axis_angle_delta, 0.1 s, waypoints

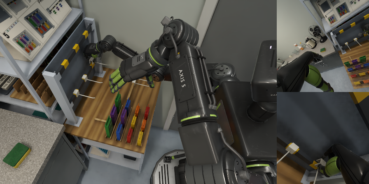R 686 -527 233, 12 -22 -97, 96 -23 17, 8, tips 15 30 124, 15 61 125, 7 45 63, -10 43 56, -22 42 51. L 422 -67 583, 0 0 -100, -100 0 0, 96, tips 15 12 123, 21 -106 124, 4 -106 125, -13 -107 122, -28 -104 102. Base. Camera 418 304 1044, -2 -59 -80, -100 -2 4

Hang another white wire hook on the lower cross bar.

right position: 0.2 -0.1 -0.3; rotation: -0.51 0.76 0.41 1.2; gripper: 0.0; thumb: 0.1 1.2 -0.4; index: 0.2 -1.2 -0.4; middle: 0.0 0.0 0.0; ring: 0.0 -0.1 0.0; little: 0.1 -0.1 0.1
left position: -0.1 0.0 0.0; rotation: -0.61 -0.79 -0.10 0.1
base: 0.0 0.0 0.0
